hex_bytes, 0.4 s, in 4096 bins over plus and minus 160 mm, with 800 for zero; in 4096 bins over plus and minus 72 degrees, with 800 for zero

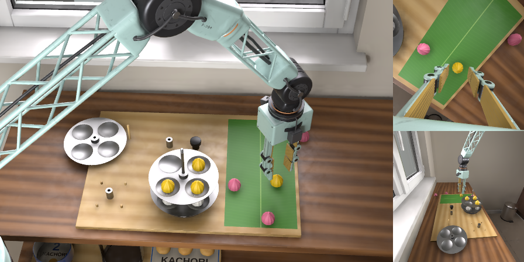R 197 1422 1130, 0 100 2, 89 -1 46, 54. Base. Camera 1509, -2 75 67, 100 2 0

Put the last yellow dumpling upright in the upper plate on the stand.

7FC7F3898800800800B1A800800800
